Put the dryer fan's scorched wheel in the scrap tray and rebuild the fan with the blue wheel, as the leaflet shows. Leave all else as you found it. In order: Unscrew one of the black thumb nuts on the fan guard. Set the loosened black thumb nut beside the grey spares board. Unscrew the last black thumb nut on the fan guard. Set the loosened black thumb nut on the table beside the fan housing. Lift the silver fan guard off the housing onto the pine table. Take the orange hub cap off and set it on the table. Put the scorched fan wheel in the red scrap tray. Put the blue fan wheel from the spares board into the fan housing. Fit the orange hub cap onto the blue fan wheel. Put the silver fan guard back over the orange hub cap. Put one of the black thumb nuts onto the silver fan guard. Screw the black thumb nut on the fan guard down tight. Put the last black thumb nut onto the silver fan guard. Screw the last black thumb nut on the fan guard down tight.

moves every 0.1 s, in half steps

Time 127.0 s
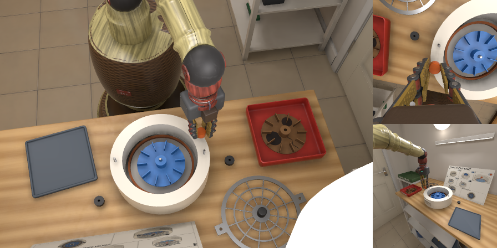C562 R506723361501600501408501460024e465635455

R401496453499522502500
R407500457499520502500
R416504460498516501500
R437516468498512501500
R458526481499508502500
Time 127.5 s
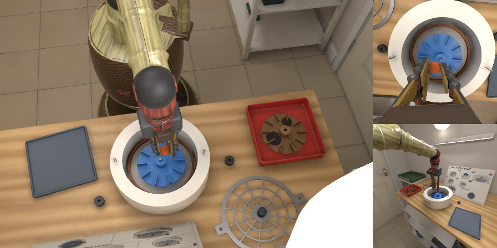C562 R484725350501600500403501475024e459637450

R479528494499504502500
R492520500
R497508503
hold
R499496502
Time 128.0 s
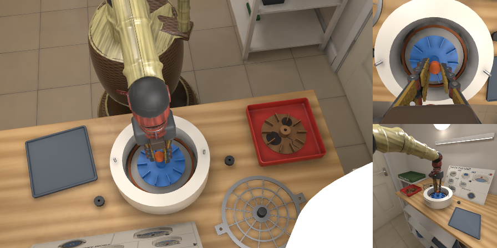C562 R481730348500600500403500477024e458638448

hold
hold
hold
R499498504
R501500504
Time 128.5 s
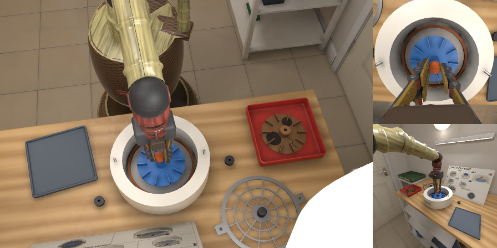C562 R481730348500600500403500477024e458638448

R501504502
R501506502
R499508502
R499508502
R499508504
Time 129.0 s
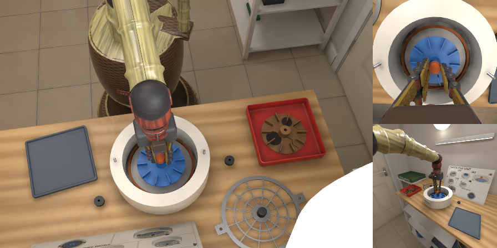C562 R482733348500600500403500477024e458638447

R499508504
R499510504
R499510502
R499510502
R499514502
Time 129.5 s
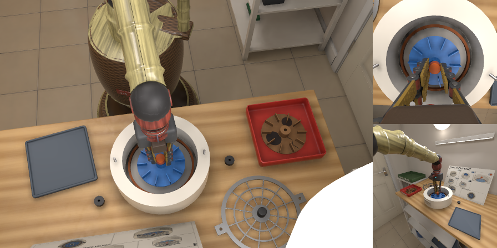C562 R481735348500600500403500477024e459638447

R499518502
R499520502
R499498502
hold
hold
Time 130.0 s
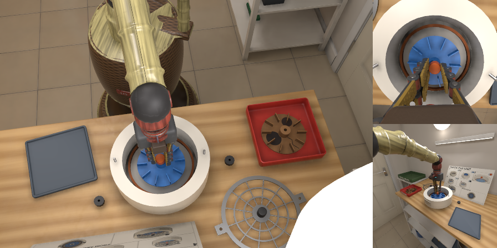C562 R481735348500600501403500477024e459639447

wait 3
R499494502
hold
R499492502
hold
hold
R499494502498500499515
R499496502
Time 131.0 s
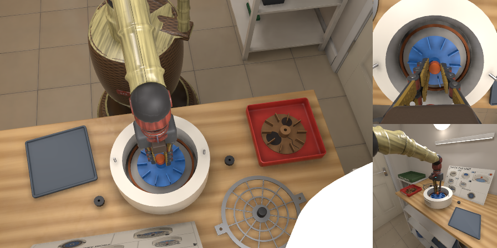C562 R481735348500600500403500477024e459638447

R499488502
R499478502
R501456502
R504434501498500499513
R516432496492498498500
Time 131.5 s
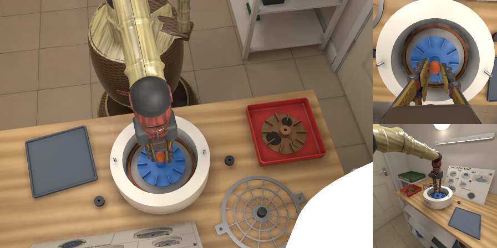C562 R482728348500600499403500477027e458637449

R533460489489494496500
R560482476481490494500
R580496470473488492500
R594504466467486490500
R599506463464486487500
